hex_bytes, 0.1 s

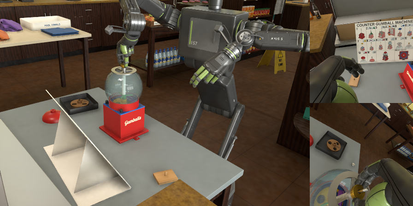R -119 380 1198, 2 100 2, -43 0 90, 21, tips 14 27 124, 24 63 125, 6 63 125, -10 43 56, -22 41 51. L 192 380 1033, -40 86 31, 61 -1 80, 70, tips 15 -5 125, 24 -89 125, 6 -89 125, -10 -41 66, -21 -39 60. Base. Camera 722, 2 43 90, 100 -5 0

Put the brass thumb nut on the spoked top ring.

7FC7F880080180F74BBF88027DF8017FD81C8007FF82680080080080080080080080080080080080080046D800800800800800800800800800800800800800800800800800800
